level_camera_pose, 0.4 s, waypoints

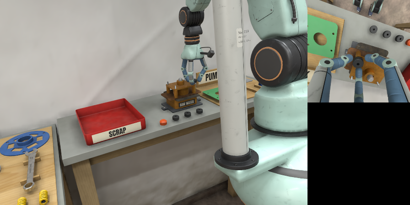R 140 297 937, 0 100 -1, -98 0 -19, 33, tips 0 -24 146, 21 13 147, -21 12 147. Base. Camera 408, -3 38 92, 100 9 0
R535574484500600499402500481033t500500500i500500500m500500500 B500500500

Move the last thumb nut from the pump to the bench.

R535574484500600499426500568034
